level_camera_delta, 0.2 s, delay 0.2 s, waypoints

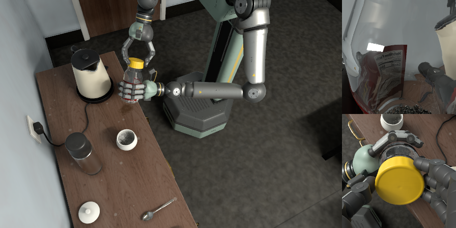R -99 738 676, -19 81 -55, -98 -17 9, 59, tips 0 -37 145, 23 27 147, 0 39 147, -23 33 147. L -159 822 601, -94 -29 -20, -32 49 81, 25, tips 0 35 143, 23 -9 144, 0 -7 145, -23 -12 145. Camera 1009, 5 86 51, 100 -5 0

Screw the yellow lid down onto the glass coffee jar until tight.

R498508494500500500485t500525494i500486496m500486498r500485497 L500499500500500499484t500484497i500507499m500512496r500514495
